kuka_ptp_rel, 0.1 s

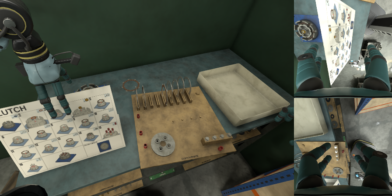R joints 79 91 -76 113 -88 84 5, 419 -412 237, 14 6 -99, -95 -29 -15, 59, tips 19 -36 131, 19 39 131, -19 39 131, -19 -39 131. L joints 66 77 -42 124 -80 115 -104, 359 320 327, -2 2 -100, -88 -48 1, 112, tips 19 66 131, 19 -67 131, -19 -66 131, -19 66 131. Torso joints 748. Base. Head 10 50. Camera 129 13 645, 64 11 -76, 17 -98 0

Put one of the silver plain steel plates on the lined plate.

R: PTP_REL {A1 -0.45, A2 -4.42, A3 -0.32, A4 -2.57, A5 -1.97, A6 -2.03, A7 -4.29}
R: GRIP(38.6)
R: SET_thumb({thumb_x 0.0, thumb_y 3.8, thumb_z 0.0})
R: SET_index({index_x 0.0, index_y -3.6, index_z 0.0})
R: SET_middle({middle_x 0.0, middle_y -3.6, middle_z 0.0})
R: SET_ring({ring_x 0.0, ring_y 3.6, ring_z 0.0})
L: GRIP(111.3)
